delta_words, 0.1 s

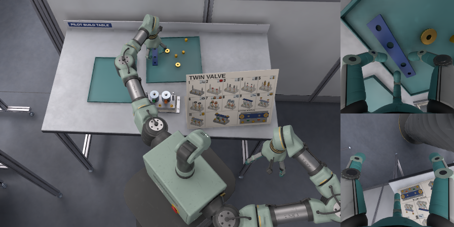R 379 1250 417, 0 100 0, -62 0 79, 142, tips 0 -82 147, 71 41 147, -71 41 147. L -121 1414 1103, 0 100 0, 100 0 3, 49, tips 0 34 136, 28 -16 134, -28 -16 134. Base. Camera 1436, -2 89 45, 100 2 0

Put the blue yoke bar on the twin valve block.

R right 0 L left 2 down 5 away 2 open 1t500499499i501499500m499499500 B500500500
